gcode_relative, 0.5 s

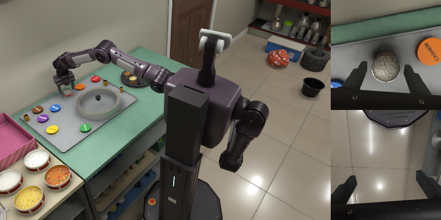R 364 -89 731, 0 0 -100, 0 100 0, 110. L 4 863 853, 6 14 -99, 93 -38 1, 68. Base. Camera -797 -281 1851, 65 36 -67, 51 -86 3

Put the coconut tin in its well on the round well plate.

T1 G91 G1 X-0.1 Y0.0 Z0.0
T2 G91 G1 X-0.5 Y0.3 Z-13.2 A0.3 B0.1 C0.0 S43.8
